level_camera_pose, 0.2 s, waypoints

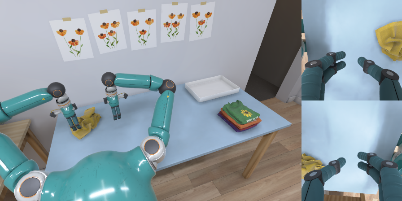R -240 608 678, -6 100 -1, 44 2 -90, 24, tips 0 -21 145, 12 20 146, -12 20 146. L -443 609 616, 6 100 2, -42 0 91, 24, tips 0 21 146, 12 -21 146, -12 -20 146. Base. Camera 843, -4 60 80, 100 6 0
R440652420494600499544502410024t500500500i500500500m500500500 L389652404506600502458500591024t500500500i500500500m500500500 B500500500

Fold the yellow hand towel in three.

R437653420495600501536502407026i500501500m500501500 L382652411504600503475498597025t500501500i500499500
